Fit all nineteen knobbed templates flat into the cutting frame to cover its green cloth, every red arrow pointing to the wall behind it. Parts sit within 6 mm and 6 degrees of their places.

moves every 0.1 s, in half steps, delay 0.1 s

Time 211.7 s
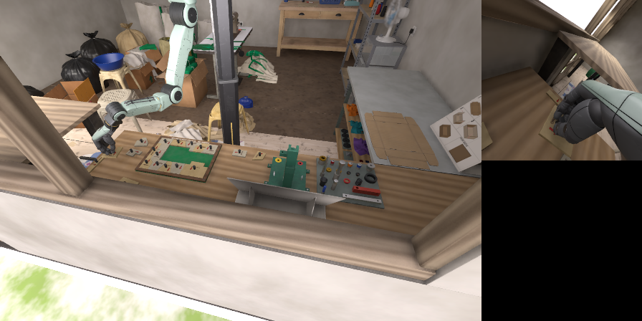C544 R322690469500600500400500496006t520545648i531569650m508569649r487550570e396649544

R552474506500448500500
R540478503500460500500
R524488502500476498500
hold
hold
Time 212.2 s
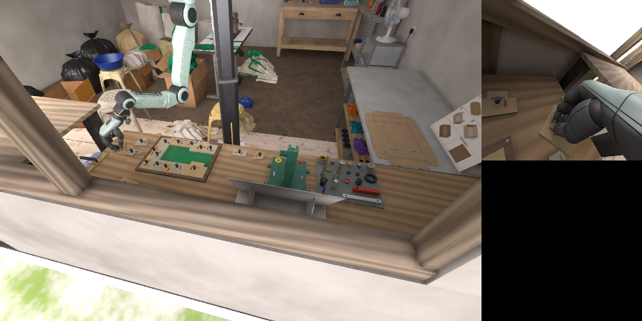C544 R333684470499600500408499460006t520545648i531569650m508569649r487550570e403655554

hold
hold
R500494500
R500480500e500482500
R500464500e500464500
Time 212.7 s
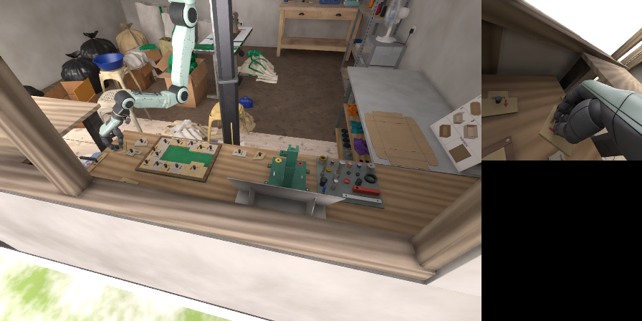C544 R333683470500600500408500461006t520545648i531569650m508569649r487550570e402655554

R500452500e500456500
R502448500e498458498
R500454500e500460498
R500462500e500460500
R500464500e502460502
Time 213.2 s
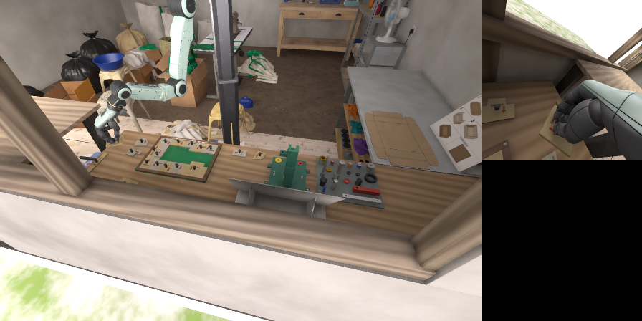C544 R333671470500600500408500460006t520545648i531569650m508569649r487550570e402644554

R500462500e502460500
R500468500e502462502
R500480500e503472505
hold
hold
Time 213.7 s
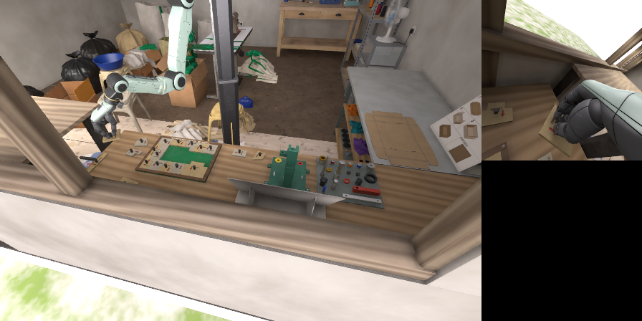C544 R333663470500600500408500460006t520545648i531569650m508569649r487550570e403634554

hold
hold
R502500502500498500500
R511504506500488500500
R522512510500474500500
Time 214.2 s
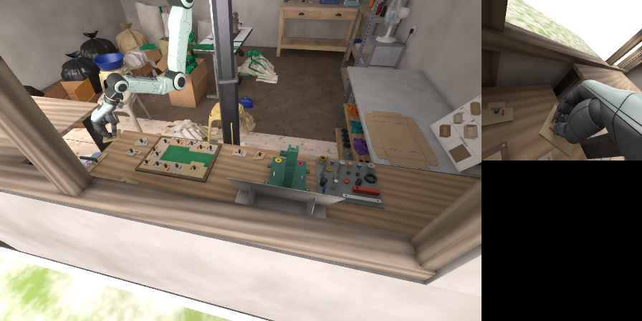C544 R333663470500600500409500459006t520545648i531569650m508569649r487550570e403634555

R535520519500458500500
R546526525500446500500
R554532528500436500500
R557534531498432500500
R560534529498430500500
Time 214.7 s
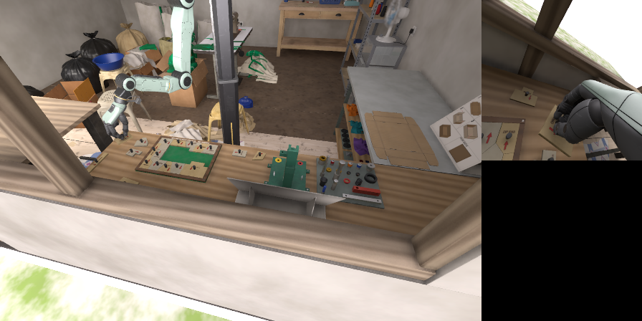C544 R345670476499600500439500421006t520545648i531569650m508569649r487550570e408638566

R560534529500430498500
R560536529500428498500
R558536529500428498500
R558534529500430498500
R558534529500430498500
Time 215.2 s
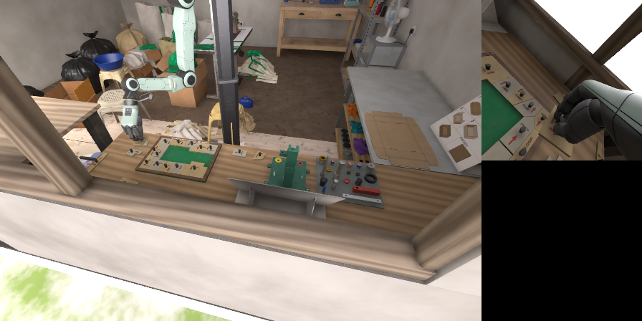C544 R361680484499600500502500400005t520545648i531569650m508569649r487550570e413641576

R558534529500428498500
R558534529500428498500
R556534529502430498500
R556532529502430498500
R556532527503428496500
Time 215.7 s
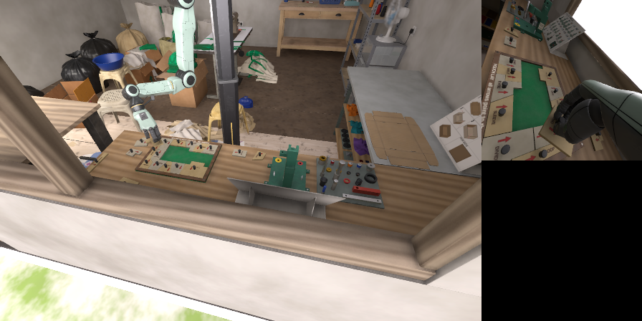C544 R377689492499600499564500423005t520545648i531569650m508569649r487550570e413641575

R556534527502430498500
R551532524502436498500
R543534522502444498500
R530540516502460498500
R519546510502476498500
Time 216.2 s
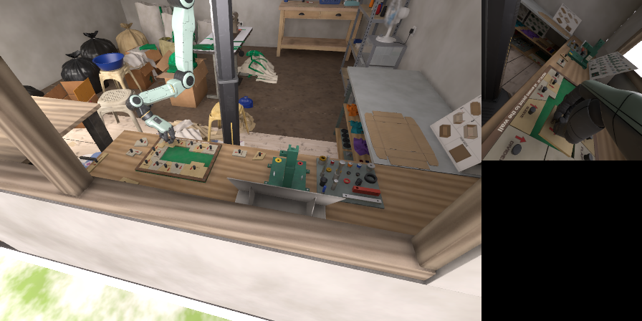C544 R391699499499600499596500473005t520545648i531569650m508569649r487550570e412640571

R507544503500488500500
R502538502
R500520502
R500504500
hold
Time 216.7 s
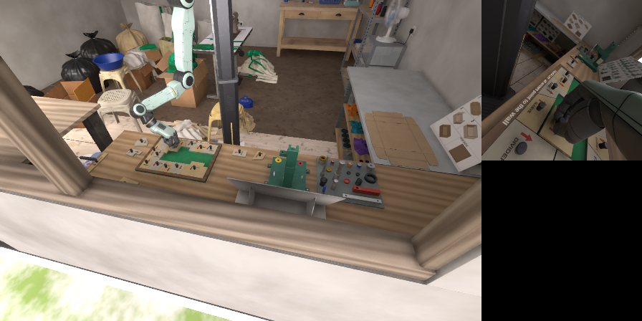C544 R392708499500600500598500481005t520545648i531569650m508569649r487550570e411639570

hold
R502502498502498498500
R504506499504498499500
R502510498
R500510500
R500508502
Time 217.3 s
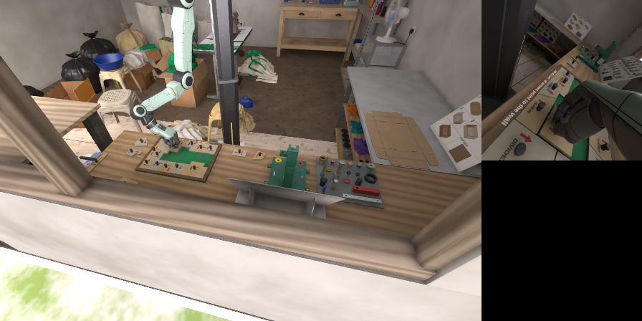C544 R393709499500600501598500481005t520545648i531569650m508569649r487550570e410639568

R497504504
R497502506
hold
R500502502
R500504502
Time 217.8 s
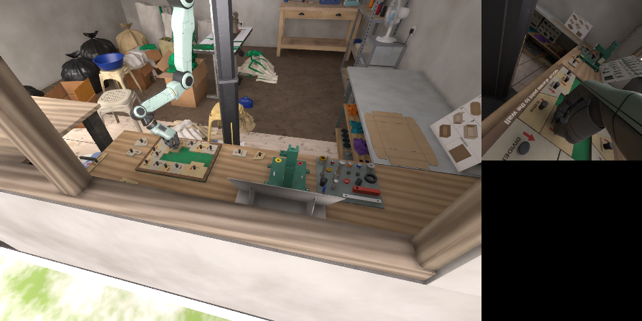C544 R392710500500600501598500481005t520545648i531569650m508569649r487550570e410639569

hold
R500500500
Rt501505499m500498499
Rt501504500i499497499m500499500r500500501
Rt501503500i499498500
Rt500501500i500499500r499500500
Rt500500499i500500499m500500499r500500499
Rt500499499i500501499
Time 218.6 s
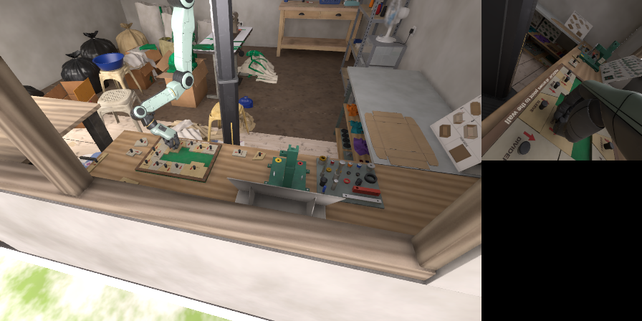C544 R392711500500600501598500481006t520544649i531569651m508570650r487550570e410639569

Ri500501500m500501500
Rt500499500i500501500m500502500
Rt500497500i500502500m500503500
Ri500503500m500503500
R500498500i500502500m500501500
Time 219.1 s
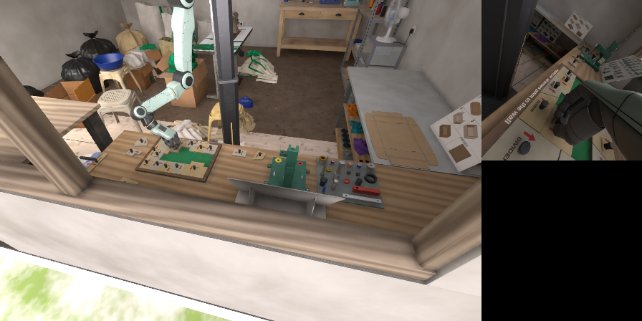C544 R392711500500600501598500481011t520542648i531572650m508573649r487550569e410639569

R500480500498498500500t500496500i500505500m500504500r500499502
R500458500498500500500t500494500i500505500m500505500r500499506
R495448495498510500500r500499507
R490448486500520500500r500499506
R481450470500536500500r500499504
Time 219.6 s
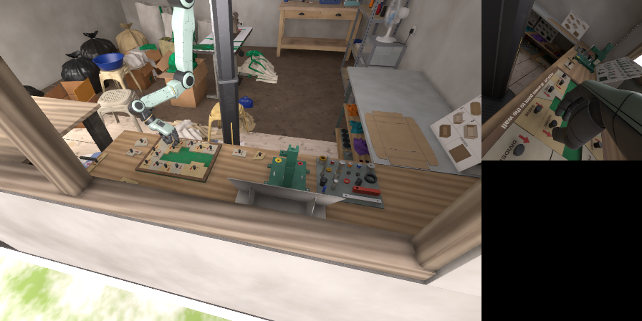C544 R392702499500600500597500477024t520535648i531578650m508578649r487549576e411640570

R474454456500552500500m500500501r500500503
R469458449500562500500
R465458447500566500500
R464456444498570500500
R464456444498570500500
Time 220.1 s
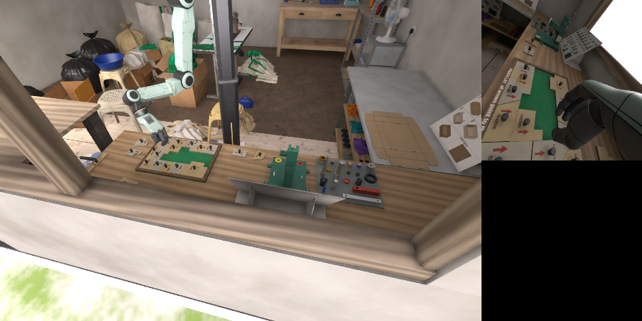C544 R384689486500600501571500430024t520535648i531578650m508578650r487549580e411640571

R466458445500570502500
R464458442500570502500
R466458443498568502500
R466458445498568502500
R465458447498568502500
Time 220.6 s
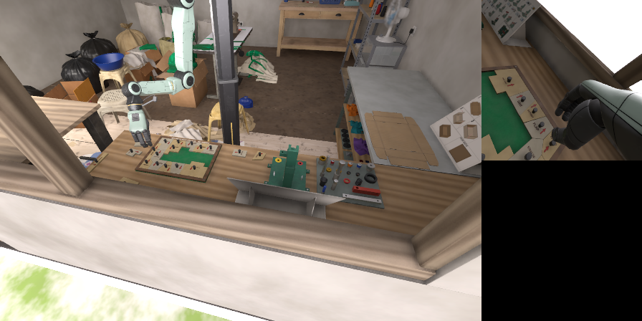C544 R374677471501600501512501401024t520535648i531578650m508578650r487549580e412640570

R466458445500566502500
R466458445500566502500
R466458445500566502500
R467460447499564504500
R471462450499560504500
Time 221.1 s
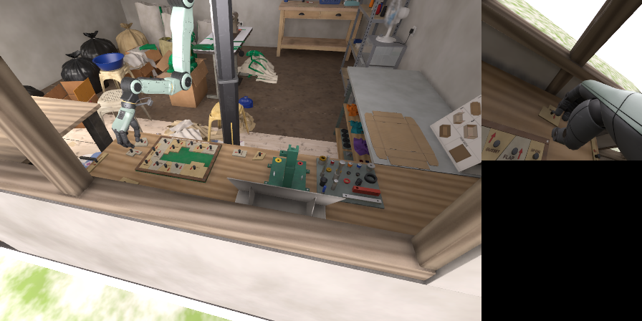C544 R364666456501600500450501413024t520535648i531578650m508578650r487549580e410637559

R476468457500550502500
R480476468502538502500
R487486481502524502500
hold
hold
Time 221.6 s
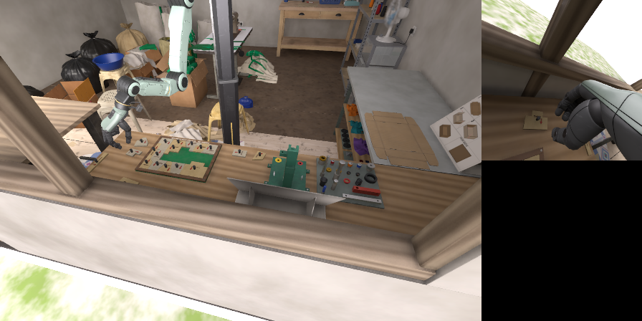C544 R359659447500600500423500437024t520535648i531578650m508578650r487549580e408631545

hold
hold
hold
R500508500e500508500
R500520500e500522500
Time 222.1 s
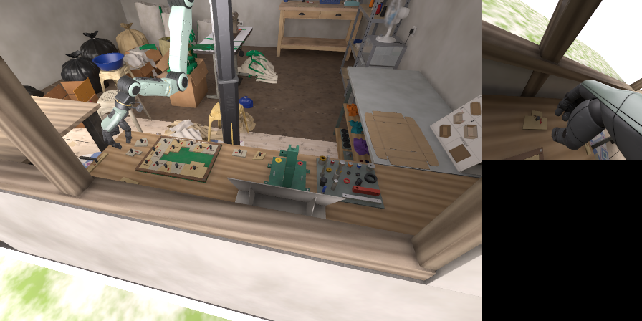C544 R359659447500600500423500437024t520535648i531578650m508578650r487549580e408631545

R500532500e500534500
R500542500e500540502
R500550500e501542504
R500550500e501542504
R500542500e500542502
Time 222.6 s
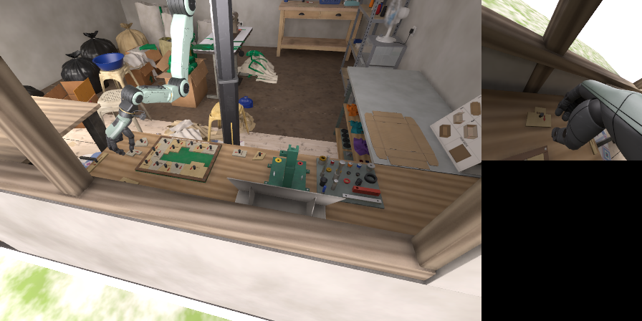C544 R359671447500600500423500437024t520535648i531578650m508578650r487549580e408640546

R500538502e500542502
R500540500e500542502
R500542500e500542500
R500540500e500542500
R500538500e500540500
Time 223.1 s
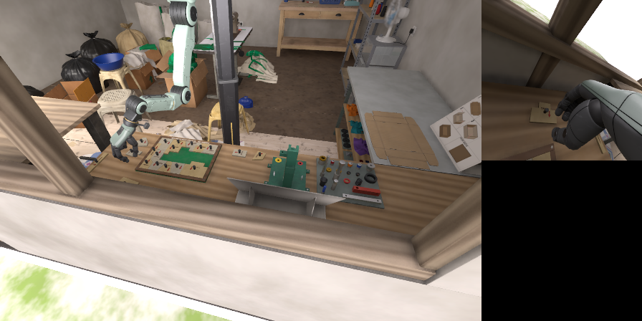C544 R359683447500600500423500437024t520535648i531578650m508578650r487549580e408652546

R500540500e500540502
R500538500e500540500
R500538500e500540500
R500538500e500540500
R500538500e500540500
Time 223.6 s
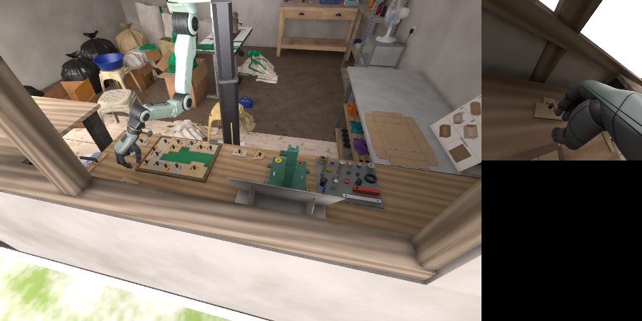C544 R359693447500600500423500437024t520535648i531578650m508578650r487549580e408663546

R500530500e498540498
R500518500e498530498
hold
hold
hold
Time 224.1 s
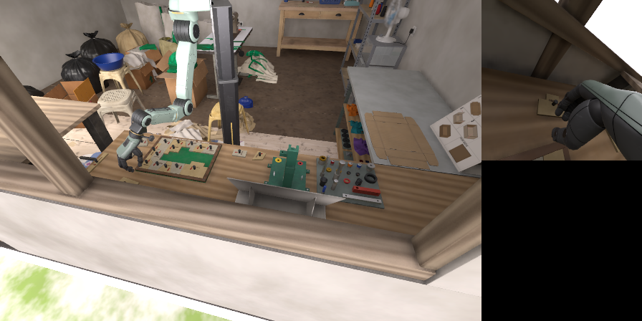C544 R359699447500600500423500436024t520535648i531578650m508578650r487549580e408672545

hold
R498502500500502500500
R493502493500510500500
R487502483500522500500
R478502474500534500500
R474504467500544500500
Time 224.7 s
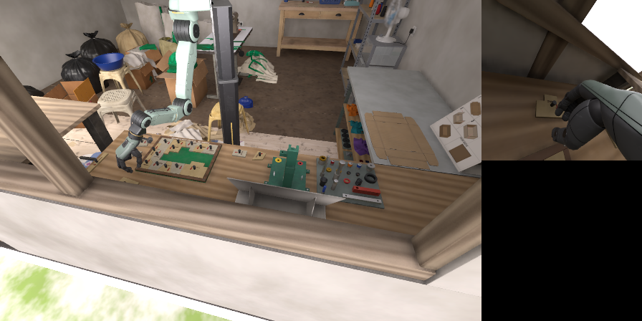C544 R357699445500600500418500443024t520535648i531578650m508578650r487549580e407670542

R471502460500552500500
R467502459500554502500
R469502462500550502500
R474502467500544500500
R480500474500534500500
